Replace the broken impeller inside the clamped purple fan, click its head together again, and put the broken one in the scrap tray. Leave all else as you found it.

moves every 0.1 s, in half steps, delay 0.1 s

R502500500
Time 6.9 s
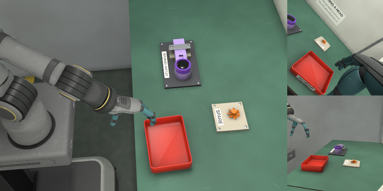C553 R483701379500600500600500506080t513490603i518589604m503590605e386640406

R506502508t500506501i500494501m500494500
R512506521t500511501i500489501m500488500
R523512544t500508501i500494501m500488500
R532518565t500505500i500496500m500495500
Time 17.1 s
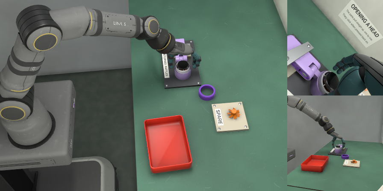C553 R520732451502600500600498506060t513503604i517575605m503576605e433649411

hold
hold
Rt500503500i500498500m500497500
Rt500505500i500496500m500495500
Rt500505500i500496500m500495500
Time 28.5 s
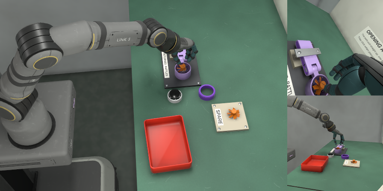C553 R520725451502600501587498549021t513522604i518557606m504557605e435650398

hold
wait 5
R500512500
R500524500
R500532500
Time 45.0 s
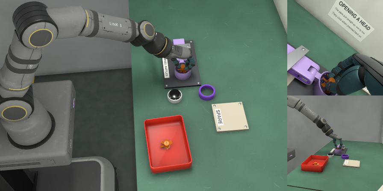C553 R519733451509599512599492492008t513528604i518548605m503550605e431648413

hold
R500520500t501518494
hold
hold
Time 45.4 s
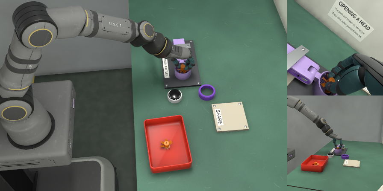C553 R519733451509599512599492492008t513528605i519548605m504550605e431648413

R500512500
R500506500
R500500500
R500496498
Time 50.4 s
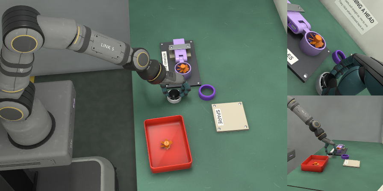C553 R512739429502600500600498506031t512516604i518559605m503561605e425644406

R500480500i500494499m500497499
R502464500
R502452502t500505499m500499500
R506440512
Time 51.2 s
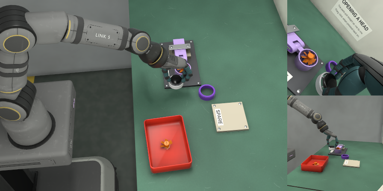C553 R514725435502600500600498506029t512516604i518559605m503559605e421643405

R529496580i499497499e545520517
R524500567
R519500552
R511500531
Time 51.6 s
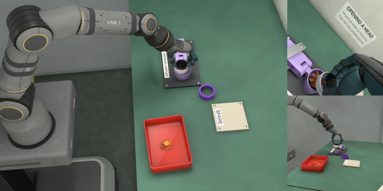C553 R519724448502600500600498506030t512517604i518559605m503560605e429646408

hold
hold
hold
R500510498496500499500
R500520500490500498500
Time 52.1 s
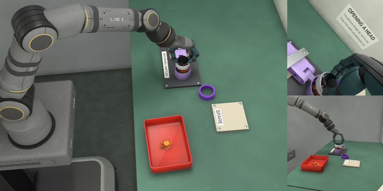C553 R520724451502600500600498506030t512517604i517559605m503560605e431647409

R500524500
R500520500
R500514498
R500512498
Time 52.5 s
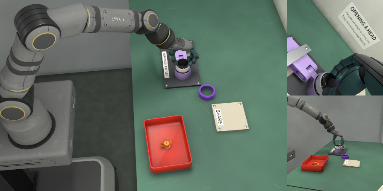C553 R520728451503600495600497506030t513517604i517559605m503560605e432648411

R500512498
R500514498
R500516498
R500520498
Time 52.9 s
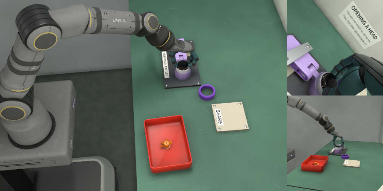C553 R520730451504600496600497506030t512517604i517559605m503560605e433648412

R500524498t501505500m500499500
R500528498t501506499i500495499
Rt501508499m500498500
R500526498i500494499
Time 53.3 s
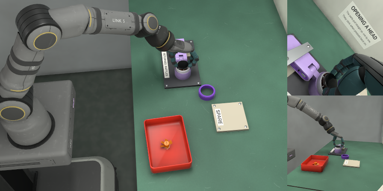C553 R520730451504600496600496506030t512517604i517559605m503560604e433649412

Rt501509499
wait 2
R500516498
R500506498
R500498498
R500492498
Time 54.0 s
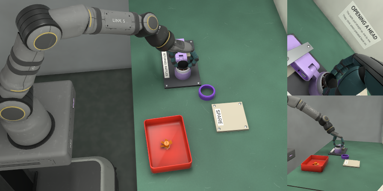C553 R520730451504600496600497506029t512517604i517560605m503559605e433649412

R500492498500500500500t501508499i500493499
hold
hold
hold
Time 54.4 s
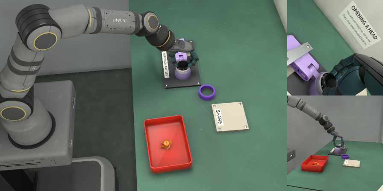C553 R520729451503600495600497506029t513517604i518559605m503559605e432648412

hold
Rt500504500i500497500m500499500
Rt500501500i500501500m500501500
R500484498t500499500
R503470495t500499500i500502500m500502500
R517466481t500498500i500502500m500503500
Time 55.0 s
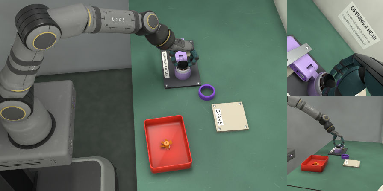C553 R520728451504600496600497506030t513516604i518560605m503560605e432648412

R533472462502500500500t500493500i500508500m500508500
R553486438504500501500t500488500i500513500m500513500
R567494421506500501500t500487500i500514500m500514500
R573504414506500501500t500491500
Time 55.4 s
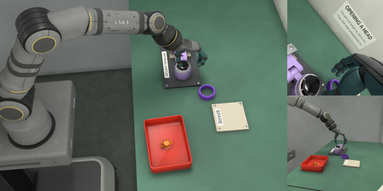C553 R526724444503600497600497506048t512508605i518570606m503570605e433648409

R567512421506500501500
R550522442
R531528464502500500500
R514522485
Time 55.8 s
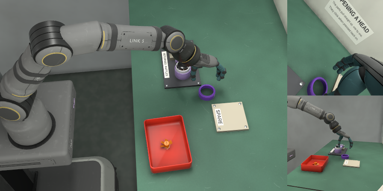C553 R537726432502600500600498506062t512502605i518576606m503577605e440653403

hold
R500504498
hold
hold
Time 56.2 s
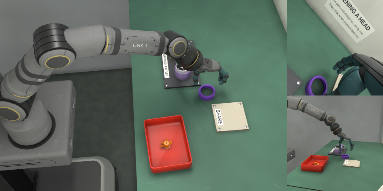C553 R538728431502600500600498506062t512502605i518577606m503577605e442654402

R500512500
R500526500
R500542500
R500550500
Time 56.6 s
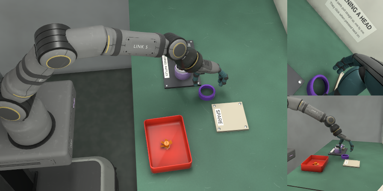C553 R538731431502600500600498506062t512502605i518577606m503577605e442655402

R500548500
R500540500
R500530500
R500520498
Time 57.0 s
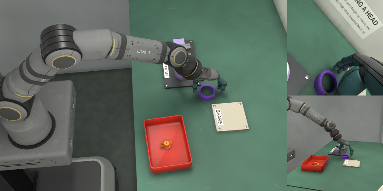C553 R538739431502600500600498506062t512502605i518577606m503577605e445657404

R500512498
hold
hold
hold
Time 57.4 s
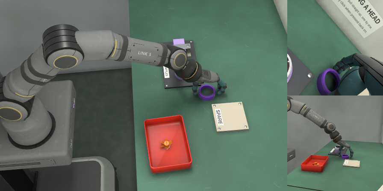C553 R538741431502600500600498506062t512502605i518577606m503577605e445658405

Rt500503500i500499500m500497501
Rt500505500i500497500m500495501
Rm500495500
Rt500505500i500496500m500495500
Rt500504500i500496500m500495500
Rt500504500i500496500m500495500
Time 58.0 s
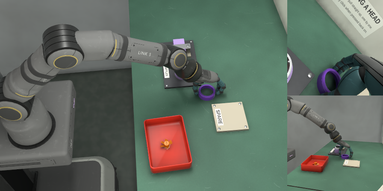C553 R538741431502600500600498506053t512506605i518573606m503571605e445658405

Rt501500500i500496500m500498500
Rt500499500i500496500m500500499
Ri500496500
Rt500514499i500493499m500495499
Rt502530494i499485497m501490498
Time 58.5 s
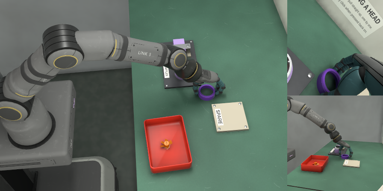C553 R538741431502600500600498506050t513506605i518569606m503569605e445658405

Rt503540489i499478495m501487497
R498498498i499477495m501487497
R498488498t503539488i499475494m500484497
R498476500
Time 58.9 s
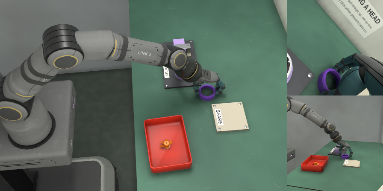C553 R538741431502600500600498506045t513510604i518568605m503568605e445658405

R500458500
R500442502
R492430508t503532492i500480496m501487497
R478426524t502528494i500482497m501488497
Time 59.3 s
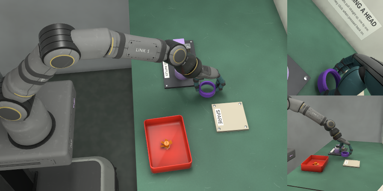C553 R538735431502600500600498506045t513510605i517567605m502567605e443656403

R457444546e461470508
R440466566
R429486576
R432496575
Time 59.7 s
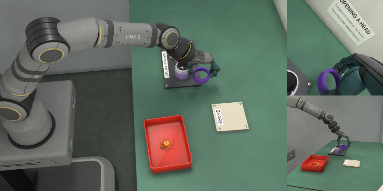C553 R531725438502600500600498506045t513509605i518567605m503567605e437651405

R443500561t502531492
R459500546t502534491i499479496m501487497
R475500527t503538489i499477495m501485496
Rt503539488i499475494
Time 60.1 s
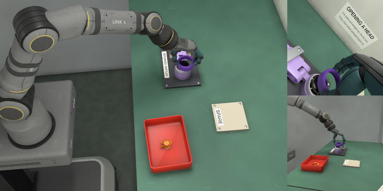C553 R521725450503600500600497506045t513510605i518567605m503567605e431647409

hold
hold
R502508498498500502500t502532492i499480496m501487497
R504516501494500501500t501528494i500483497m501488497
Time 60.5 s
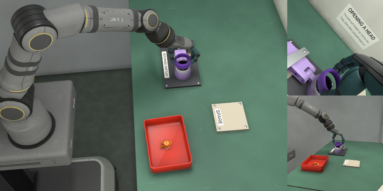C553 R519725451502600500600498506045t513510605i518567605m503567605e431647410

R504522501
R502522500496500499500
R500518500
R500516498
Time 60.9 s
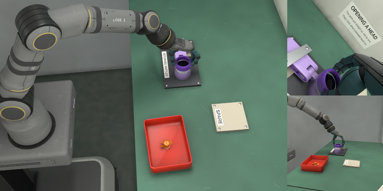C553 R520729451502600497600498506045t512509605i519567605m503567605e432648411

R500512498
R500512498t503533492i498481496m500487497
R500512500t503536490i498478495m500486496
R500514498t504540488i499476494m500484496
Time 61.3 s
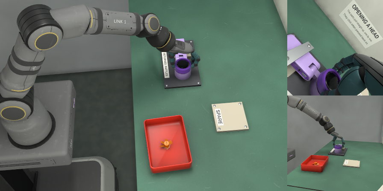C553 R520731451502600497600498506045t512509605i518567605m503567605e433649412

R500516498i499476494
R500522498t504539487
R500524498m501485496
R500526498
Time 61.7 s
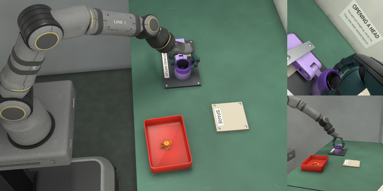C553 R520732451503600497600497506044t512509604i517567605m503567605e434649412

R500526498
hold
hold
R500514498
R500504498
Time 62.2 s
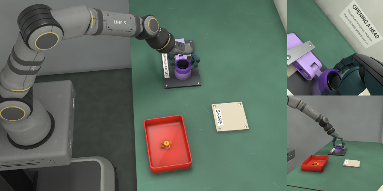C553 R520732452503600497600497506044t512509604i517566605m503567605e434649413

R500498498
R500492498
hold
R500494498
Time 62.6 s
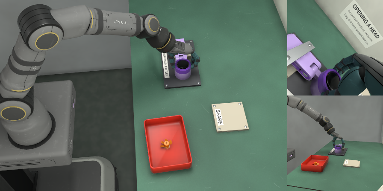C553 R520732451502600497600498506044t512509604i517567605m503567605e433649412

Rt503536490i500478495m501487497
Rt504539488i500476494m501485496
hold
Rt502531493i499482496m501489497
Rt500511499i499494499m500496499
R500498498t500499500i499501500m500501500
R500496498t500499500i500501500m500501500
R498494498t500499500i500502500m500502500
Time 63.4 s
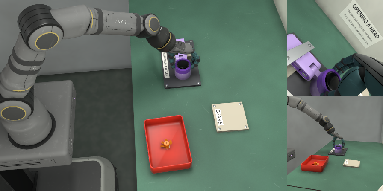C553 R520731451502600497600498506048t512507604i518568605m503568605e433649412

R498480498t500499500i500502500m500502500
R498464498t500495499i500506500m500506500
R497440497t500492500i500511500m500510500
R491420496t500489500i500512500m500514500
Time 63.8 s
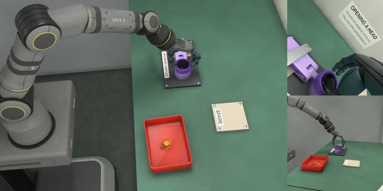C553 R520727451502600497600498506055t513504604i518572605m503572605e432648411

R476416488t500492500i500509500m500510500
R458422484t500496500m500505500
R453442481
R457460482t500501500
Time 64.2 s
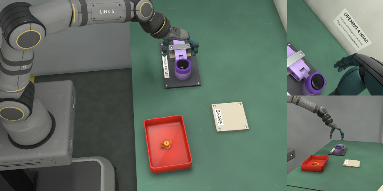C553 R515713449503600497600498506076t512495604i518583605m503583605e425644409

R474480488
hold
R498498498
hold
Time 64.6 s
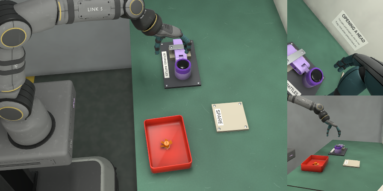C553 R510710448502600497600498506075t512496604i518583605m503583605e418642408

hold
hold
hold
hold
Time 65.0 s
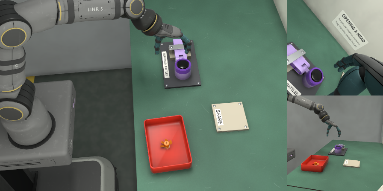C553 R510710448502600497600498506075t512496604i518583605m503583605e418642408

hold
hold
hold
hold
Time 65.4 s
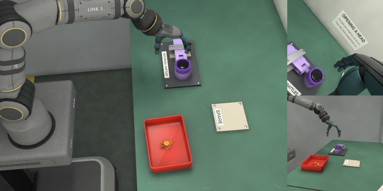C553 R510710448502600497600498506075t512496604i518583605m503583605e418642408

done
